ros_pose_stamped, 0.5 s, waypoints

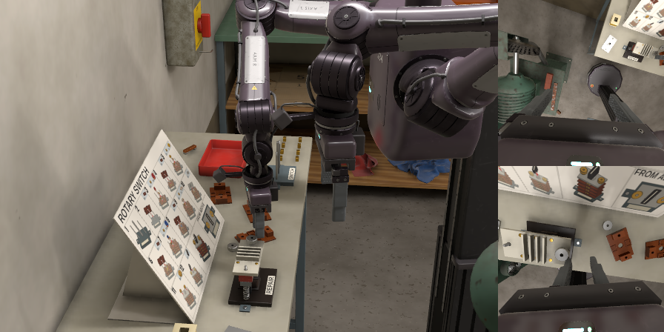R 383 -44 109, 0 1 -100, 6 -100 -1, 34. L 285 386 446, 0 0 -100, 0 -100 0, 110. Base. Camera 467 1434 1068, -4 -88 -47, -100 5 -2
right_pose: {position: {x: 0.3827, y: -0.0443, z: 0.1087}, orientation: {x: -1.000, y: -0.031, z: 0.000, w: 0.004}}
right_gripper: {position: 0.0342}
left_pose: {position: {x: 0.2850, y: 0.3863, z: 0.4462}, orientation: {x: 1.000, y: 0.000, z: -0.001, w: 0.001}}
left_gripper: {position: 0.1100}
base: {forward: 0.0000, left: 0.0000, turn_left: 0.000}

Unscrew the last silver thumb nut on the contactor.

right_pose: {position: {x: 0.4207, y: -0.0378, z: 0.1083}, orientation: {x: -1.000, y: -0.031, z: -0.002, w: 0.002}}
right_gripper: {position: 0.0341}
left_pose: {position: {x: 0.2859, y: 0.3869, z: 0.4458}, orientation: {x: 1.000, y: 0.000, z: -0.001, w: 0.001}}
base: {forward: 0.0002, left: -0.0001, turn_left: 0.000}
